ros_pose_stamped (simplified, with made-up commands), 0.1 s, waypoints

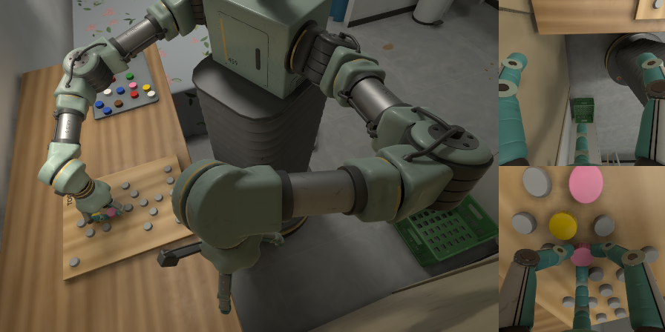R 612 -105 815, 0 0 -100, -100 -6 0, 24, tips 0 -20 145, 18 10 145, -17 10 145. L 495 331 1078, 0 0 -100, 0 -100 0, 142, tips 0 82 147, 71 -41 147, -71 -41 147. Base. Camera 557 441 1574, -37 -37 -85, -66 75 -4
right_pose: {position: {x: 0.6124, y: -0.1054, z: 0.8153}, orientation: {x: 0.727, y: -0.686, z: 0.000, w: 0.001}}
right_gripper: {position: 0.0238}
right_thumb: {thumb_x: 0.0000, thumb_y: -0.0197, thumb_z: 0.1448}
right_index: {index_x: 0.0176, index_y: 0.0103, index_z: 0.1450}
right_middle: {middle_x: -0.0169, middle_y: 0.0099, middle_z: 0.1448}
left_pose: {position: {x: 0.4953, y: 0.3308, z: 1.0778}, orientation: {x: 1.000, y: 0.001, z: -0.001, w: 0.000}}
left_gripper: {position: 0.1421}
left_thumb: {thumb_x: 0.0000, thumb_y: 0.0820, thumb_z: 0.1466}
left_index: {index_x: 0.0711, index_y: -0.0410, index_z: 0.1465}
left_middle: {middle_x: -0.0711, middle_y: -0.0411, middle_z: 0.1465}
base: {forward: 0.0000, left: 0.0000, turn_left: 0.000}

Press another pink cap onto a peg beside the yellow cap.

right_pose: {position: {x: 0.6116, y: -0.1054, z: 0.7977}, orientation: {x: 0.726, y: -0.687, z: -0.001, w: 0.000}}
right_gripper: {position: 0.0297}
right_thumb: {thumb_x: 0.0000, thumb_y: 0.0154, thumb_z: 0.1204}
right_index: {index_x: -0.0230, index_y: -0.0146, index_z: 0.1047}
right_middle: {middle_x: 0.0233, middle_y: -0.0132, middle_z: 0.1075}
left_pose: {position: {x: 0.4962, y: 0.3308, z: 1.0774}, orientation: {x: 1.000, y: 0.001, z: 0.000, w: 0.000}}
base: {forward: 0.0001, left: 0.0001, turn_left: 0.000}
